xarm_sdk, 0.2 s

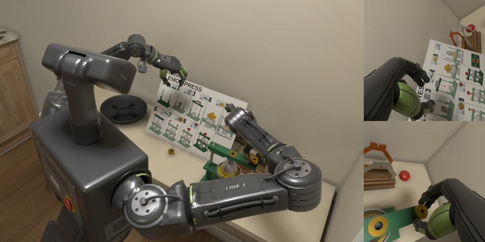R 514 -189 240, 0 0 -100, 88 -47 0, 28, tips 16 25 124, 23 68 125, 7 68 125, -10 42 56, -22 42 51. L 521 239 333, 31 1 -95, -73 64 -23, 34, tips 14 -22 124, 24 -71 125, 6 -71 125, -10 -40 66, -21 -39 60. Base. Camera -208 -533 977, 56 55 -62, 73 -68 7
right.set_servo_cartesian([514.4, -189.1, 240.0, -180.0, 0.3, 62.2])
right.set_gripper_position(248)
right.move_thumb(16.1, 25.2, 123.9)
right.move_index(23.4, 68.1, 125.1)
right.move_middle(6.6, 68.2, 124.9)
right.move_ring(-10.1, 41.8, 56.3)
right.move_little(-21.9, 41.5, 50.7)
left.set_servo_cartesian([521.3, 239.0, 333.4, -166.4, 12.2, -128.5])
left.set_gripper_position(302)
left.move_thumb(14.5, -22.1, 124.2)
left.move_index(23.7, -71.4, 125.0)
left.move_middle(6.0, -71.1, 125.1)
left.move_ring(-9.6, -39.9, 65.7)
left.move_little(-21.5, -38.8, 59.6)
base.move(0.0, 0.0, 0.0)

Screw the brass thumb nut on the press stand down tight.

right.set_servo_cartesian([515.3, -189.7, 241.2, -179.9, 0.3, 88.9])
right.set_gripper_position(264)
right.move_thumb(15.9, 25.0, 123.9)
right.move_index(23.5, 68.7, 125.1)
right.move_middle(6.6, 69.1, 124.9)
right.move_ring(-10.1, 41.8, 59.9)
right.move_little(-21.9, 40.4, 54.3)
left.set_servo_cartesian([521.4, 238.6, 333.6, -166.5, 12.3, -128.5])
left.set_gripper_position(304)
left.move_thumb(14.6, -21.4, 124.2)
left.move_index(23.7, -71.9, 125.1)
left.move_middle(5.9, -71.0, 125.1)
left.move_ring(-9.6, -39.8, 65.6)
left.move_little(-21.1, -39.3, 59.3)
base.move(0.2, 0.1, 0.0)
